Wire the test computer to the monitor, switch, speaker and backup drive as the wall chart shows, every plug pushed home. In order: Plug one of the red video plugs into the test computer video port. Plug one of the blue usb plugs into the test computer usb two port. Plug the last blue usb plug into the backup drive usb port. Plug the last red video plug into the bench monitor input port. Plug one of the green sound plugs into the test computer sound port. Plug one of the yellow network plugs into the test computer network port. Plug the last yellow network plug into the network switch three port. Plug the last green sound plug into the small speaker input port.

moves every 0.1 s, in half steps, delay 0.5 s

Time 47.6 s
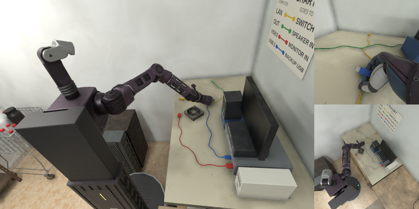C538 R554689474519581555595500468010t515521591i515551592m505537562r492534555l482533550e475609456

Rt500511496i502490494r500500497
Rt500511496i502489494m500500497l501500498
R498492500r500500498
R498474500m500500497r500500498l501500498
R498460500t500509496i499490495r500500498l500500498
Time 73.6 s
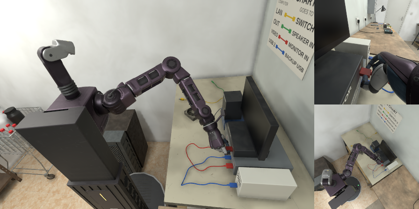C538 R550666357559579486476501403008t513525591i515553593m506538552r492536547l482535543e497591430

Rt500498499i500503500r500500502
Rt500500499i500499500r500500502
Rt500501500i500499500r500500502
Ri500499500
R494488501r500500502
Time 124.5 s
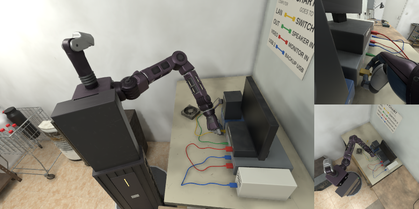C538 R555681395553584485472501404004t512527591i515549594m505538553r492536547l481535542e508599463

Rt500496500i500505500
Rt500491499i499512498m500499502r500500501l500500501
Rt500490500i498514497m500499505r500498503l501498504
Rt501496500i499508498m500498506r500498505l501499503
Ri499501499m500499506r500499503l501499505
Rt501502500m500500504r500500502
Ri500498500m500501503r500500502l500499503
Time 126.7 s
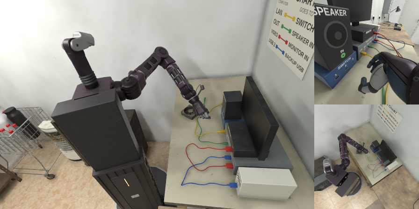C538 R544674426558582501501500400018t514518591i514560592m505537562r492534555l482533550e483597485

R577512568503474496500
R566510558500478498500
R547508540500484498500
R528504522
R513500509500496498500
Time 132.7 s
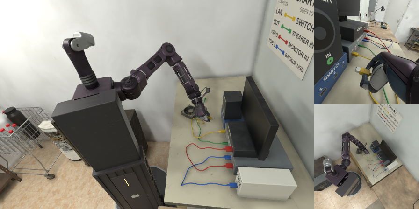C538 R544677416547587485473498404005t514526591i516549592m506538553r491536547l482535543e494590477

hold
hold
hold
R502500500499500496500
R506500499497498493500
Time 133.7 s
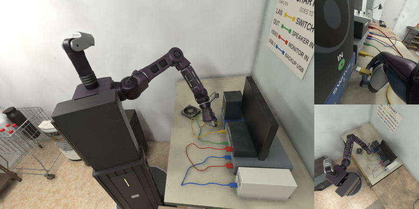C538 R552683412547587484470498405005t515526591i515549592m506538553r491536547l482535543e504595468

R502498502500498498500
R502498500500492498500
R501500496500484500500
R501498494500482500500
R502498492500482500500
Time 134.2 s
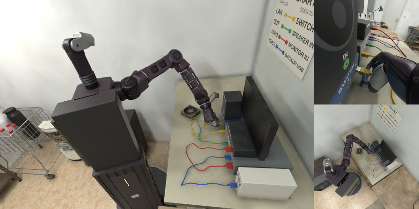C538 R554684411550585483472497404005t515526591i515549592m506538553r491536547l482535543e503598470

R501498494500488500500
hold
Rt501508497
Rt501509497i502491496
Rt501510496i502490495
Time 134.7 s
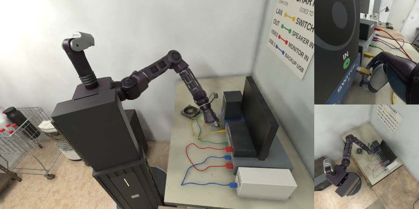C538 R555683411552584488482497402005t515526591i515549592m506538553r491536547l482535543e501600471

R500500500501504496500t502516493i503485491m500500501r500500501
R500500502502510490500t503523486i504479484
R500500502503516486500t504525484i505477481
R500500502501518486500
R502500502500514488500m500500499
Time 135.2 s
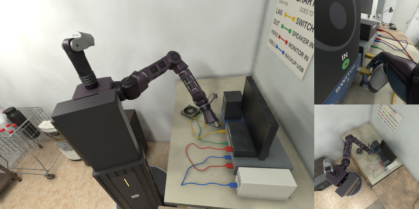C538 R555683411553585490486497401005t514526591i515549592m506538553r491536547l482535543e501601472

R506500501502508492500r500500499
R511498498
R513498498t505525483i506476480
R513498498
R516498499
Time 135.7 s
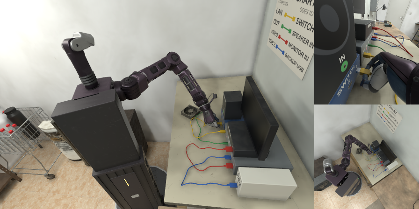C538 R556683411558580485476500403004t513526591i516549593m506538554r491536547l482535543e500603473

R518498499
R521500498
R518500499
R514500501
hold
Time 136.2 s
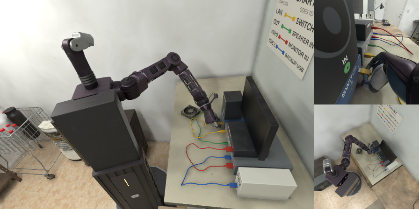C538 R557683411560579484473501404004t513527591i515549593m506538553r491536547l482535543e500603472

hold
R504502501500496500500
R496502499500492500500
R494502501
hold
R496500499
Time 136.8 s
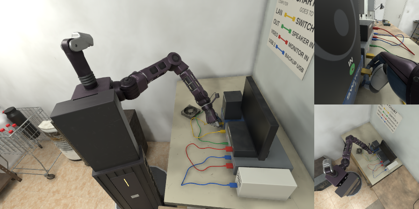C538 R559683411560579484473501404004t511528590i515550593m506538553r491536547l482535543e502603471

hold
hold
Rt505522486i505477482m500500501r500500501
Rt503512494i502488491m500499504l500500501
Rt502498499i500504497m500499507r500498504l500499504
Rt501492501i497510499m500501506r500498507l500498504
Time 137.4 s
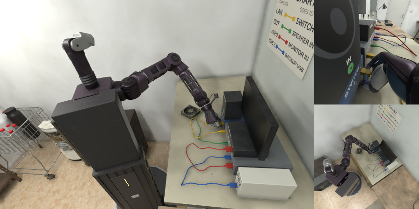C538 R558683411560579486477501403004t512527590i515550593m506538553r491536547l482535543e500604473

R500498502t500490502i492511499m500501504r500498507l500498504
Rt500493500m499501504r500499506l500499503
Rt500498499i498502500r500500504l500500503
Rm500500503r500500504l500500504
Rt500501500i500499500m500499503l501500504
Rm500499503
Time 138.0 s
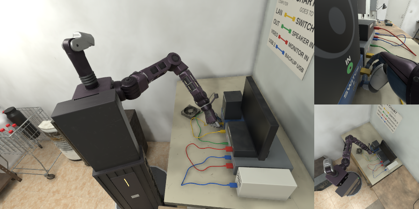C538 R558683411560579486477501403011t514523591i516556591m506537559r492534552l482534546e500604473

R494490499m500499503
R484472501
R471458511500494500500m500500501r500500499
R464454526500486500500m500500498l500500499
R465464546500474500500r500500498
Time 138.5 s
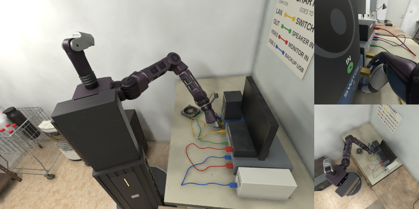C538 R558683411560579486477501403016t514519590i514560591m505537562r492533558l482533552e500604473

R466482569500460502500l500500498
R470496584498448502500
R470502592497442504500r500500499
R472504592499440504500
R477504589499440504500
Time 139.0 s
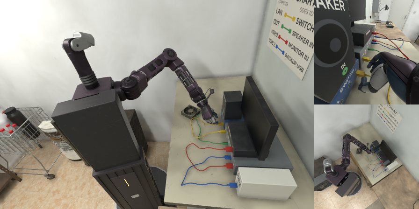C538 R553675415561579490483501401016t514520591i514559591m505536564r492533558l483533552e495598477

R487508587500440502500
R497512589500440502500
R508514587498442502500
R514516586498442502500
R516516585498442502500
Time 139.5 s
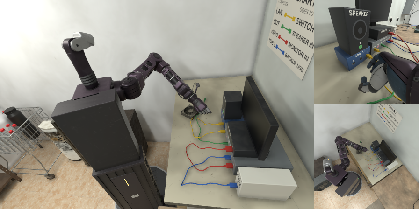C538 R546675438557580518530500405015t514520591i514559591m505536563r492533556l482533550e473606491

R517516581500444502500
R515512568500452500500
R512508551500464500500
R508504530500478500500
R504500513
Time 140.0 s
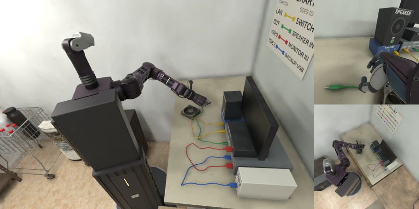C538 R547679461539582542574500432015t514520591i514559591m505536563r492533556l482533550e459620493

R500498502
hold
hold
hold
hold
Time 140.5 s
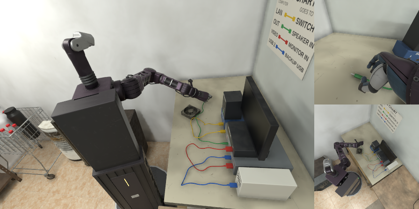C538 R549681475523583551591500459015t514520591i514559591m505536563r492533556l482533550e460629490

R500498498
hold
R498498498
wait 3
R500510508t500503499i500498499
R503522517t501511497i502490497m500500498r500500498l500500498
R504528519t501504499i501496499m500500499r500501499l500500499
R503526515t501511496i502489496m500500498r500500498l500500498
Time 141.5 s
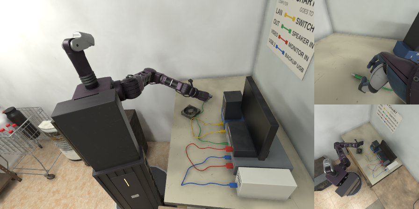C538 R550681475523583551591500459015t514520591i514559591m505536563r492533556l482533550e460629490

R502520511t500498501i500499501m500500501r500500501l500500501
R502518509t500496502i499504502r500500501
hold
hold
hold
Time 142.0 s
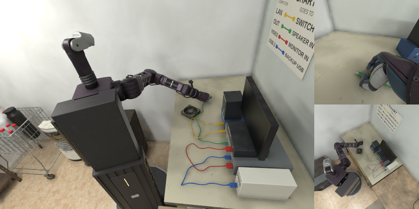C538 R551686478523583551591500459006t515526589i515553590m505536561r492534555l482533549e460631490

hold
R498502500t500505500i500496500
R498504500
Ri501495500
R498502500t500498500i501495500
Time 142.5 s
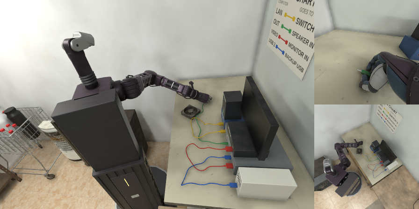C538 R551689480523583551591500459010t515524590i515556591m505536562r492534556l482533550e460633489

Rt499496500
Ri500495500
Ri500495500
Ri500495500
hold
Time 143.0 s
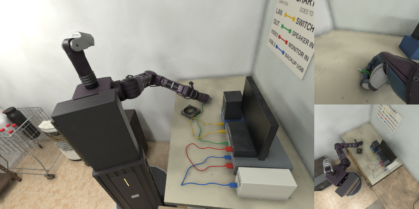C538 R551689480523583551591500459004t515527591i515552591m505536562r492534556l482533550e460633489

Rt500504499i501497498r500500499l500500499
Rt500508497i501494496m500500498r500500498l500500498
Rt501511496i502492494m500500497r500500497
Ri502492495l501500498
Rm500500497r500500498l501500498
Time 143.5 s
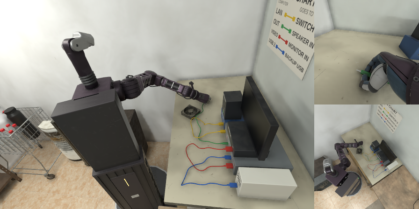C538 R551689480523583551591500459004t515524590i516546592m505536562r492534556l482533550e460633489

Ri502491496r500500498
R498490500t501509496m500500497r500500498l500500498
R498472500i502491495r500500498l500500498
R498458500t501508497i502493496m500500497r500500498
R498456498t500505498i501495497r500500498l500500498
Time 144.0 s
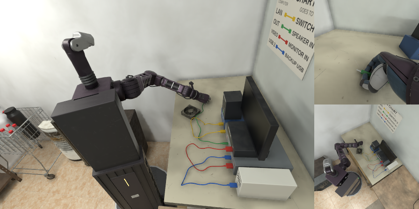C538 R551689480523583551591500459001t515527590i516545591m505536559r492534553l482533548e460633489

R498468498t500504499i500496498r500501498e507472507
R498484498m500501499l500501499
Rt501504498
Rr499501500
hold
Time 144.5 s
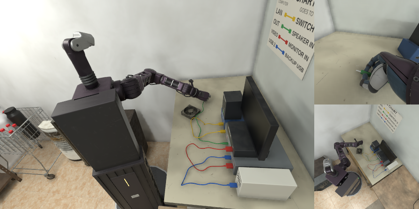C538 R551684480523583551591500460001t515526590i518545592m505536555r492533550l482533545e460630490

R497496495500502500500
R487486481502512498500
R476474465504524499500
R462460446505538497500
R454452430505548497500t501505498i501495497r500501500
